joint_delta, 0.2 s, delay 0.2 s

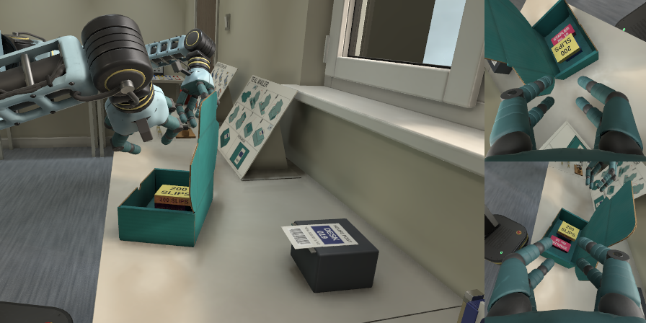R joints 76 38 -51 62 117 -97 -1, 561 -160 235, -12 79 -61, 89 36 29, 35, tips 18 -26 131, 19 25 131, -19 25 131, -19 -26 131. L joints 84 48 -70 75 111 -83 -6, 574 189 193, 8 -58 -81, -81 43 -39, 35, tips 18 26 131, 19 -25 131, -19 -25 131, -19 25 131. Torso joints 549. Base. Camera 760 -758 397, -6 95 -31, 100 8 6

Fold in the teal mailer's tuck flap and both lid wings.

R419456574411649655640501t500500500i500501500m500500501r500499500 L472530519489537607802501t500500500i500499500m500499500r500501500 T501 B500500500
